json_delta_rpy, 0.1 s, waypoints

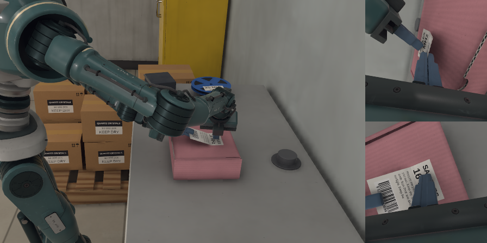R 542 -235 91, 31 42 -85, 82 -58 1, 0. L 464 -196 100, 79 -51 -34, -31 14 -94, 0. Base. Camera -169 -1108 743, 48 73 -48, 85 -53 5

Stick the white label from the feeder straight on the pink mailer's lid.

{"right": {"position": {"x": 0.0, "y": 0.0, "z": -2.0}, "rotation": {"roll": -0.1, "pitch": 0.1, "yaw": -0.5}}, "left": {"position": {"x": -0.8, "y": -0.5, "z": -0.3}, "rotation": {"roll": -0.2, "pitch": -0.7, "yaw": -0.1}, "grip": 0.13}}
